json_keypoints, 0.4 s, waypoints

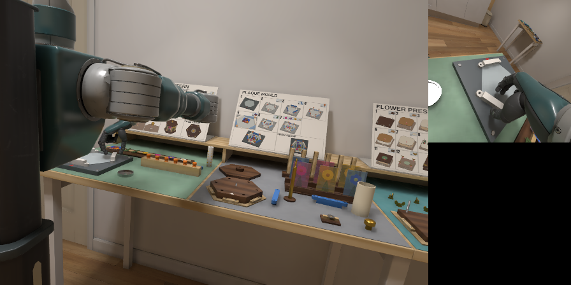R 502 98 51, -1 2 -100, -39 92 2, 40, tips 15 19 125, 24 74 126, 7 74 126, -10 41 66, -21 39 59. Base. Camera -441 -377 334, 98 7 -20, 10 -99 10
{"arm": {"points": [503.6, 95.9, 171.1, 514.0, 71.0, 50.4, 491.0, 125.9, 51.8], "thumb": [15.2, 19.2, 124.6], "index": [23.6, 73.6, 125.8], "middle": [6.7, 73.9, 125.6], "ring": [-9.8, 40.8, 66.2], "little": [-21.4, 39.5, 59.2]}, "base": [0.0, 0.0, 0.000]}

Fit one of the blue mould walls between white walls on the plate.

{"arm": {"points": [502.9, 95.8, 207.3, 513.5, 71.0, 86.6, 490.5, 125.9, 88.0], "thumb": [15.3, 18.6, 124.3], "index": [23.6, 73.7, 125.8], "middle": [6.6, 74.0, 125.6], "ring": [-9.8, 39.8, 66.2], "little": [-21.2, 39.5, 59.3]}, "base": [0.0, -0.1, 0.000]}
